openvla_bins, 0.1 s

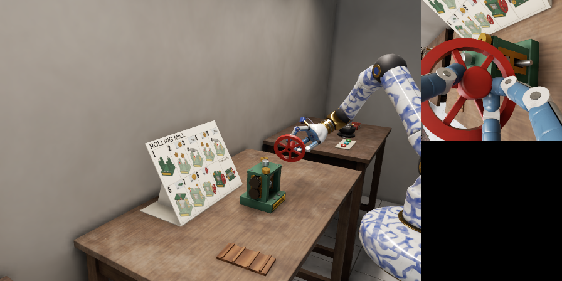R 325 30 1349, -84 52 -12, 46 82 32, 17, tips 0 -38 146, 4 2 146, -6 3 146. Base. Camera 1402, 1 -96 -28

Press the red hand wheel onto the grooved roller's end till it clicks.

121 140 141 111 140 130 53 128 128 128 128 128 128 128 128 128 128 128 128
